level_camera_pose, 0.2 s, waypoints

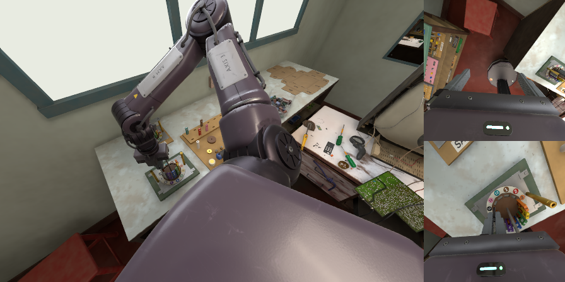R -217 527 297, 1 100 0, 99 -1 17, 5. L -473 277 -42, 0 100 0, 45 0 89, 110. Base. Head -63 50. Camera 612, 0 77 64, 100 0 0
R446632324501600500599499517005 L382569240500600500545500589110 B500500500 E500500

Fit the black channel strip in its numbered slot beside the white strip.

R446632324501600500599499516000
